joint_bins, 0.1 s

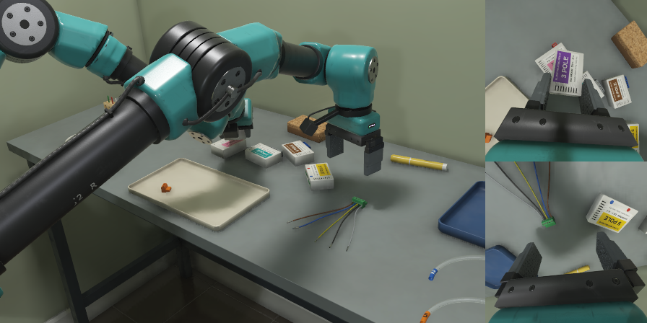R joints 3 64 49 -22 68 25, 822 -337 867, 0 -1 -100, 33 94 -1, 94. L joints -23 69 75 -82 51 -66, 826 -34 868, 56 35 -75, 54 -84 1, 49. Camera -93 -788 1405, 69 56 -46, 59 -80 -8

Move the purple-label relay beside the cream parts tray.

128 128 128 128 128 128 255 122 129 131 137 145 141 107
